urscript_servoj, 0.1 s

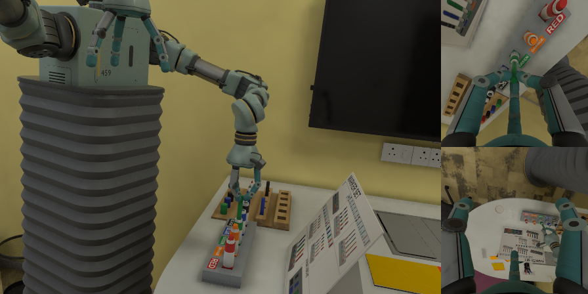R joints 113 52 -80 119 -114 135 112, 377 -243 516, 0 0 -100, 0 100 0, 142, tips 0 -82 147, 71 41 147, -71 41 147. L joints 71 25 -88 94 -141 103 -56, 496 98 176, 1 1 -100, -7 -100 -1, 8, tips 0 12 146, 12 -7 146, -9 -5 146. Torso joints 486. Base. Camera 957 -818 534, -50 84 -21, 85 52 9
servoj([1.9695, 0.9030, -1.3977, 2.0827, -1.9858, 2.3612, 1.9583]) # right
rq_move(0) # right
set_thumb([0.000, -0.082, 0.147]) # right
set_index([0.071, 0.041, 0.147]) # right
set_middle([-0.071, 0.041, 0.147]) # right
servoj([1.2351, 0.4385, -1.5421, 1.6442, -2.4624, 1.7909, -0.9788]) # left
rq_move(240) # left
set_thumb([0.000, 0.012, 0.146]) # left
set_index([0.012, -0.007, 0.146]) # left
set_middle([-0.009, -0.005, 0.146]) # left
set_torso([0.486])
set_base([0.000, 0.000, 0.0000])

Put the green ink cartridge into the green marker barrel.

servoj([1.9712, 0.9026, -1.3980, 2.0814, -1.9854, 2.3624, 1.9569]) # right
servoj([1.2134, 0.4372, -1.5297, 1.6362, -2.4822, 1.7932, -0.9881]) # left
rq_move(255) # left
set_thumb([0.000, 0.002, 0.141]) # left
set_index([-0.001, 0.001, 0.139]) # left
set_middle([0.004, 0.002, 0.138]) # left
